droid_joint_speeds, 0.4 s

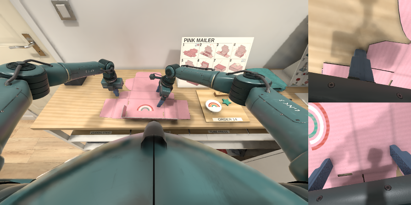R joints 71 14 -94 57 94 -61 -51, 548 -28 837, -1 31 -95, 100 2 0, 110. L joints 79 25 -110 52 -83 64 -155, 582 238 832, 1 1 -100, -4 -100 -1, 0. Torso joints 452. Base. Head 0 53. Camera 101 0 1373, 61 0 -79, 0 -100 0

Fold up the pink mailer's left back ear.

[0.00, 0.00, 0.00, 0.01, 0.00, 0.00, 0.00, 0.00, 0.05, 0.01, 0.00, 0.06, -0.01, 0.04, 0.03, 1.00, 0.000, 0.000, 0.000, 0.000, 0.00, 0.00]
